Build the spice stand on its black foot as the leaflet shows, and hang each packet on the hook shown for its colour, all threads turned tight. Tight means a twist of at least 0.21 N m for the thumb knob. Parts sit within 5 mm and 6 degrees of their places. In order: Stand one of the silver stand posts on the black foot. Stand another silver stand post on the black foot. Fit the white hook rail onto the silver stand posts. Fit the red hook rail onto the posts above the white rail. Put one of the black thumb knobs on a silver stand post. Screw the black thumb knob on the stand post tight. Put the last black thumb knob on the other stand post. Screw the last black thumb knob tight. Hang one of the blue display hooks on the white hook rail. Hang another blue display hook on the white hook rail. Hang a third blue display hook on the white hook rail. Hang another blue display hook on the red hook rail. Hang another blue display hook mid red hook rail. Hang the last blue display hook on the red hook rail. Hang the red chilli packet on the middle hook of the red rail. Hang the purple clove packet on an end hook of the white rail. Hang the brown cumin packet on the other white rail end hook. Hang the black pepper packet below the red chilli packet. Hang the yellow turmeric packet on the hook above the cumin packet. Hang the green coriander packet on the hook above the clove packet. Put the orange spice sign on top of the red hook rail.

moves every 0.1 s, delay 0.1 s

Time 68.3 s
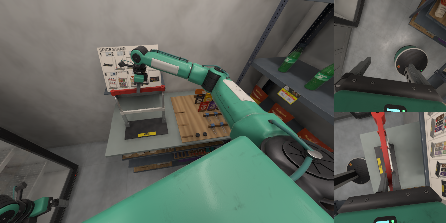C549 R453610389478598498485499599012e554572361 L369669248500600500590500544110e347563173 E474549

hold
hold
R502504499
R502509500
R502513500
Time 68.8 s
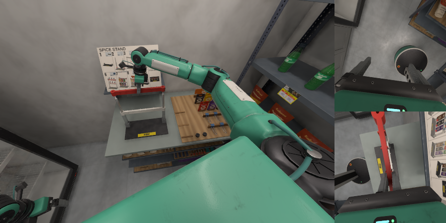C549 R453612389478598498485499599012e554574361 L369669248500600500590500544110e347563173 E474549

R502512500500499500500
R502510499
R502507499
R502505499
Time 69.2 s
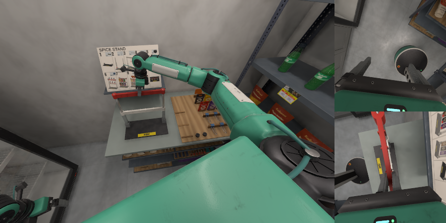C549 R454617389478598497485499599012e554576360 L369669248500600500590500544110e347563173 E474549

R502504499
hold
hold
hold
